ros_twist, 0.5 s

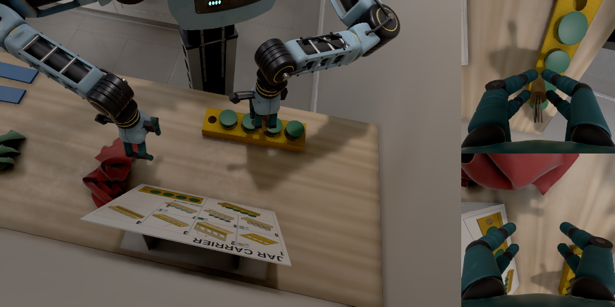R 333 -326 989, 3 7 -100, -87 50 0, 62, tips 18 -39 131, 19 39 131, -19 39 131, -19 -39 131. L 383 -9 1029, 0 1 -100, -98 21 0, 4, tips 18 12 129, 19 -8 128, -19 -19 130, -19 20 130. Base. Camera 691 -239 1648, -35 17 -92, 35 94 4

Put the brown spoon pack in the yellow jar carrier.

right_twist: {linear: {x: 0.002, y: -0.001, z: 0.000}, angular: {x: 0.00, y: 0.00, z: 0.00}}
right_gripper: {position: 0.062}
right_thumb: {thumb_x: 0.000, thumb_y: 0.000, thumb_z: 0.000}
right_index: {index_x: 0.000, index_y: 0.000, index_z: 0.000}
right_middle: {middle_x: 0.000, middle_y: 0.000, middle_z: 0.000}
right_ring: {ring_x: 0.000, ring_y: 0.000, ring_z: 0.000}
left_twist: {linear: {x: -0.157, y: -0.166, z: -0.004}, angular: {x: 0.01, y: -0.01, z: -0.41}}
left_gripper: {position: 0.000}
left_thumb: {thumb_x: 0.000, thumb_y: -0.026, thumb_z: -0.010}
left_index: {index_x: 0.000, index_y: 0.039, index_z: -0.020}
left_middle: {middle_x: 0.000, middle_y: 0.039, middle_z: -0.018}
left_ring: {ring_x: 0.000, ring_y: -0.039, ring_z: -0.016}
cmd_vel: {linear: {x: 0.000, y: 0.000}, angular: {z: 0.000}}
